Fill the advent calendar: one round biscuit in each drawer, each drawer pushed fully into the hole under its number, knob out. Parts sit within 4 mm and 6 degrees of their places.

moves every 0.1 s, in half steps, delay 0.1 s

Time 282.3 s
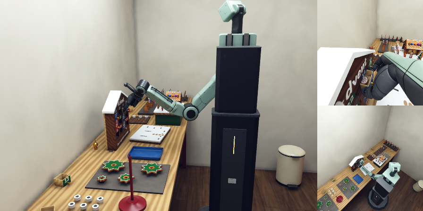C516 R441632704442581509516501599033t519521648i519592650m508554576r487552568e547633673

hold
Rt501515498i502486498
Rt500505500i500495500
Rt500499500i500501500
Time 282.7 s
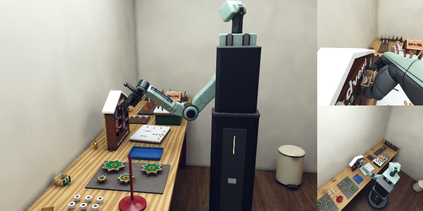C516 R441632704442581509516501599033t519520648i519592650m508554576r487552568e547633673

hold
Rt500499500i500501500
hold
Rt500497500i500503500
Rt500495500i500505500m500499504r500499503
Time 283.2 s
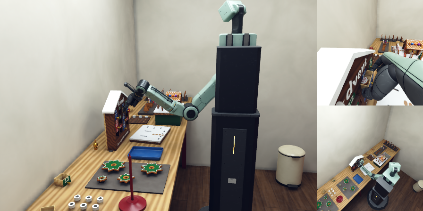C516 R441632704442581509516501599037t518518649i519594650m508554576r487552568e547633673

Rt501496500m500499508r500497507
Ri500502500m500498509r500497508
R502500500m500500507r500498507
R511500498m500500505r500500505
